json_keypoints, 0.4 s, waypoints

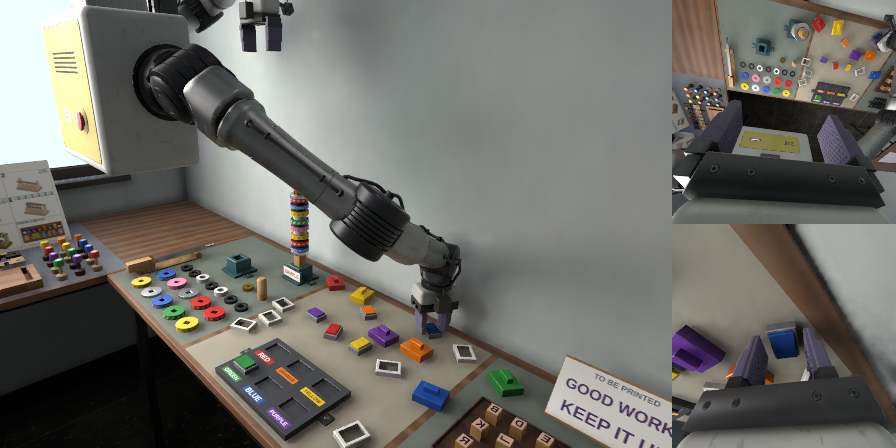R 467 -479 25, -1 0 -100, 87 -50 -1, 46. L 340 0 638, 0 0 -100, 0 -100 0, 94. Base. Camera -303 -949 583, 65 68 -34, 73 -69 2
{"right": {"points": [468.1, -478.7, 145.3, 438.7, -462.4, 25.5, 496.0, -495.2, 25.1]}, "left": {"points": [340.1, 0.3, 758.0, 340.0, -56.7, 638.0, 340.0, 57.3, 638.0]}, "base": [0.0, 0.0, 0.000]}

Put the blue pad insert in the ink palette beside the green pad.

{"right": {"points": [468.9, -478.6, 139.0, 447.9, -467.0, 19.1, 488.7, -490.4, 19.0]}, "left": {"points": [340.1, 0.2, 758.1, 340.1, -56.8, 638.1, 340.1, 57.2, 638.1]}}
